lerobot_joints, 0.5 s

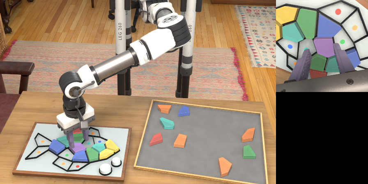R joints -16 105 108 85 73 74 -106, 772 -231 61, 0 0 -100, 68 -74 0, 44. Torso joints 668. Base. Camera 1680 18 946, -80 -5 -60, -6 100 0
{"j1.pos": -16.5, "j2.pos": 104.9, "j3.pos": 107.6, "j4.pos": 84.5, "j5.pos": 72.6, "j6.pos": 74.5, "j7.pos": -105.9, "grip.pos": 40, "t1.pos": 668.3, "forward.pos": 0.0, "left.pos": 0.0, "turn_left.pos": 0.0}

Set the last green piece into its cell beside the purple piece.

{"j1.pos": -32.3, "j2.pos": 107.3, "j3.pos": 106.0, "j4.pos": 94.1, "j5.pos": 73.0, "j6.pos": 73.3, "j7.pos": -94.2, "grip.pos": 44, "t1.pos": 668.2, "forward.pos": 0.0, "left.pos": 0.0, "turn_left.pos": 0.0}
